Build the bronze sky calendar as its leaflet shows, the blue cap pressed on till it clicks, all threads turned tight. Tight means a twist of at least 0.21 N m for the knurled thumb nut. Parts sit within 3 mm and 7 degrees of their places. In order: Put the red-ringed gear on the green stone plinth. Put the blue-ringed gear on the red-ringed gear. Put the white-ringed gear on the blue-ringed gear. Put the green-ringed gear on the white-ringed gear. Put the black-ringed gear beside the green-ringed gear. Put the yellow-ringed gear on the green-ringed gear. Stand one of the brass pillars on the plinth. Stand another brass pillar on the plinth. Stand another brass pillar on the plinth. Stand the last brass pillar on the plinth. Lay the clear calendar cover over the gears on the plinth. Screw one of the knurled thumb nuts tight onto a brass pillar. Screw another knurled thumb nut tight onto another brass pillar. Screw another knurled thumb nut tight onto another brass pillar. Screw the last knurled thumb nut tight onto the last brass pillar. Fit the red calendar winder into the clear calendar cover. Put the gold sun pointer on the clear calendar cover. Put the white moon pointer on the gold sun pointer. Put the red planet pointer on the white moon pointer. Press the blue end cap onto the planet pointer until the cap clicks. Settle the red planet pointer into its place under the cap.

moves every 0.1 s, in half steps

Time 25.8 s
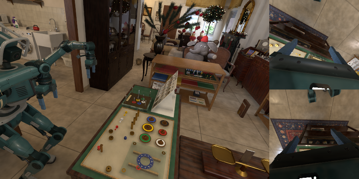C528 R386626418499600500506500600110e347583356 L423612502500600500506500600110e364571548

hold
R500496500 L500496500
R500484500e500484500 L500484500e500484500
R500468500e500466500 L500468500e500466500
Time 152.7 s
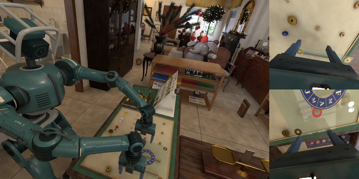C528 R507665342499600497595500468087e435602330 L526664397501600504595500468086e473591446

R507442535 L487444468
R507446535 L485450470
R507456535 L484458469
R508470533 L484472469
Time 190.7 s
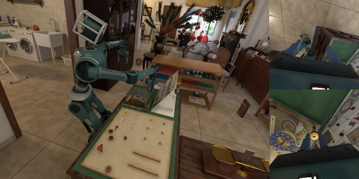C528 R549656533500600501596499529027e502598474 L477621629500600500595500468086e417590670

R499500497501610503500
R499500497501612503500
R499500497501612503500
R498500496500610504500
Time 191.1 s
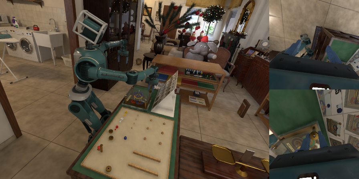C528 R550656533501600501585499448027e502599473 L477621629500600500595500468086e417590670

R498500496501610505500
R497500498502610504500
R497500498501612503500
R497500498502610504500
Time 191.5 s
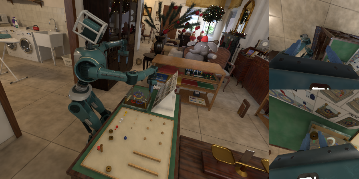C528 R550656532502600500518500402027e502599474 L477622629500600500595500468086e417590670

R498498499502610504500
R498498499502610504500
R498498499502610504500
R498498499501610503500
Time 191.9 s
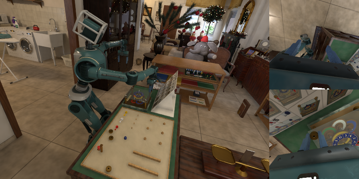C528 R550656532501600501439501421027e502600474 L477622629500600500595500468086e417590670

R498498499501612503500
R498498499501610503500
R498498499501612503500
R498498499501610503500
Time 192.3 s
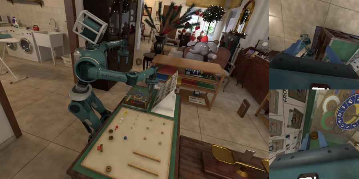C528 R549656532501600501400501494027e501600473 L477621629500600500595500468086e417590670

R500498500501594503500
R500498500501550503500
hold
hold
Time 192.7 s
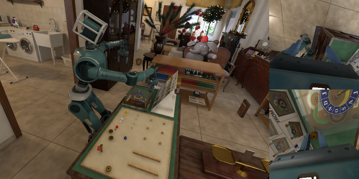C528 R549656532501600500407501537027e501601474 L477621629500600500595500468086e417590670

R500498500500500500510
R500498500500500500509
hold
hold
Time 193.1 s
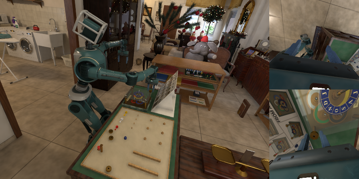C528 R550656532501600500407501537036e502601474 L477621629500600500595500468086e417590670

R500502500502496501500
R500502500500462500500
R500500500498418499500
R499500502498396499500
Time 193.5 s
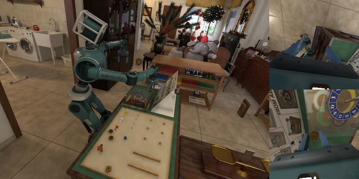C528 R549656532500600500400500506036e502600474 L477621629500600500595500468086e417590670

R500500500499390497500
R500500500501388498500
R498500499498390499500
R500500500498388499500
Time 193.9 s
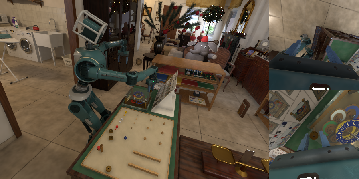C528 R549656532500600500429501430036e502600474 L477621629500600500595500468086e417590670

R500500500498388499500
R500500500499390497500
R500500500499390497500
R500500500498388499500
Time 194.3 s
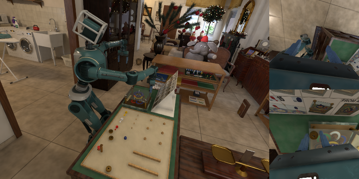C528 R549656532501600500505500400036e502599474 L477621629500600500595500468086e417590670

R500500500498390499500
R500498500500390500500
R500498500500390500500
R500500500499390497500
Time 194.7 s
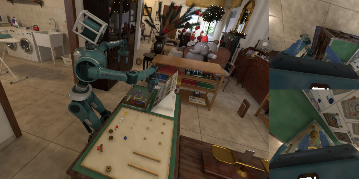C528 R549656532500600500578500438036e502598474 L477621629500600500595500468086e417590670

R500502500499390497500
R500500500498390499500
R500500500498390499500
R500500500498388499500
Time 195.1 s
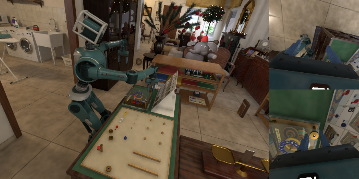C528 R549656532501600500598499518036e502598474 L477621629500600500595500468086e417590670

R500500500500390500500
R500500500500390500500
R500500500499390497500
R500500500499388497500
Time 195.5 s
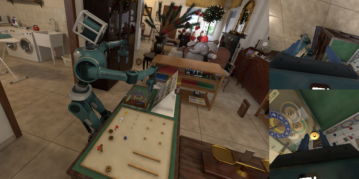C528 R549656532501600500552499586036e502598473 L477621629500600500595500468086e417590670

R502500501498390499500
R502500501498390499500
R500500500498392499500
R498500499500428500500
